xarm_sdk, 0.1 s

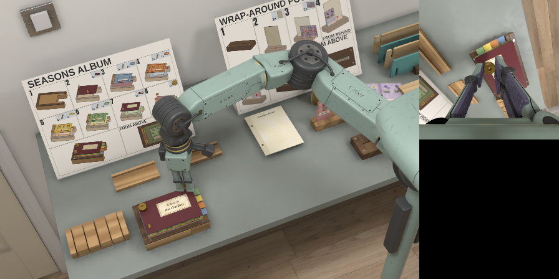R 505 494 128, 0 0 -100, -88 48 0, 20. Base. Camera -391 688 1337, 62 -19 -76, -39 -92 -9
arm.set_servo_cartesian([505.2, 494.2, 127.6, 179.9, -0.2, -118.5])
arm.set_gripper_position(141)
base.move(0.0, 0.0, 0.0)

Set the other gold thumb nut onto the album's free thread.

arm.set_servo_cartesian([491.4, 546.6, 121.2, 179.9, 0.5, -112.5])
arm.set_gripper_position(85)
base.move(0.1, 0.0, 0.0)
